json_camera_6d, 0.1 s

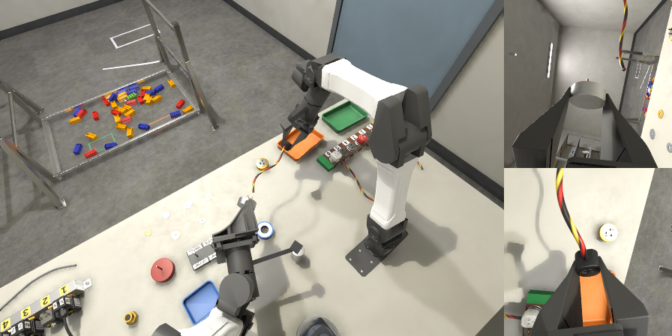R 108 -73 776, -30 63 72, -82 -55 15, 27. L -8 96 615, -20 -89 41, -8 43 90, 44. Camera 752, -7 -56 -83
{"right": {"position": [0.108, -0.073, 0.776], "rotation": [-0.485, 0.547, -0.683, -0.823, -0.549, 0.145], "gripper": 0.027}, "left": {"position": [-0.008, 0.096, 0.615], "rotation": [0.976, -0.154, 0.154, -0.075, 0.427, 0.901], "gripper": 0.044}}

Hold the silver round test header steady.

{"right": {"position": [0.131, -0.094, 0.804], "rotation": [-0.614, 0.596, -0.518, -0.780, -0.558, 0.283], "gripper": 0.017}, "left": {"position": [-0.008, 0.096, 0.615], "rotation": [0.976, -0.153, 0.154, -0.075, 0.427, 0.901], "gripper": 0.034}}
